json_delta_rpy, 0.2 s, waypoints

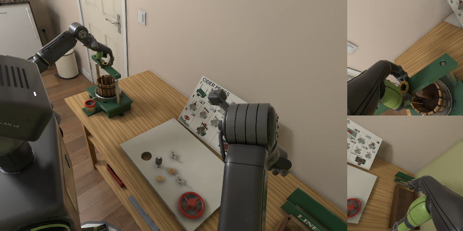R 487 -219 463, 0 0 -100, 100 0 0, 96, tips 15 -12 123, 21 106 124, 4 106 125, -13 107 122, -28 104 102. L 332 668 268, -1 4 -100, -95 -31 -1, 26, tips 15 -27 124, 24 -67 125, 7 -68 125, -10 -42 56, -22 -42 51. Base. Camera 172 -366 856, 39 63 -67, 90 -42 12

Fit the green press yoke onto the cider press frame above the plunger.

{"right": {"position": {"x": -0.3, "y": 0.2, "z": 0.2}, "rotation": {"roll": 0.1, "pitch": -0.1, "yaw": 0.0}}, "left": {"position": {"x": 0.2, "y": -0.6, "z": -4.4}, "rotation": {"roll": -0.1, "pitch": 0.0, "yaw": 0.1}, "grip": 0.12, "thumb": {"thumb_x": 4.0, "thumb_y": -35.6, "thumb_z": -15.4}, "index": {"index_x": -2.9, "index_y": 19.7, "index_z": -6.8}, "middle": {"middle_x": -1.1, "middle_y": 19.6, "middle_z": -8.3}, "ring": {"ring_x": -0.2, "ring_y": -0.2, "ring_z": -0.1}, "little": {"little_x": 0.4, "little_y": 0.0, "little_z": -0.2}}, "base": {"forward": -0.1, "left": 0.1, "turn_left": 0.0}}
